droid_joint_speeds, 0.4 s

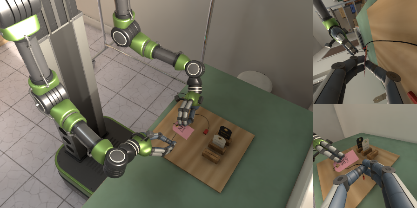R joints 8 -4 91 74 -98 9, 512 -66 929, 61 71 -36, 76 -65 -2, 0, tips 0 -3 146, 12 3 147, -12 3 147. L joints 6 -6 93 41 -67 -105, 495 59 902, 23 -96 -18, 36 25 -90, 0, tips 0 7 144, 12 -6 146, -12 -6 146. Torso joints 696. Base. Camera 786 -572 1865, -35 52 -78, 82 58 1

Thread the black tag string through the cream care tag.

[0.00, -0.01, 0.16, 0.03, -0.05, 0.10, 1.00, 0.000, 0.000, 0.000, 0.000, 0.000, 0.000, 0.000, 0.000, 0.000, -0.12, -0.09, 0.24, -0.73, -0.16, 0.47, 1.00, 0.000, 0.003, 0.001, 0.000, 0.000, 0.000, 0.000, -0.005, 0.004, 0.000, 0.000, 0.000, 0.000]
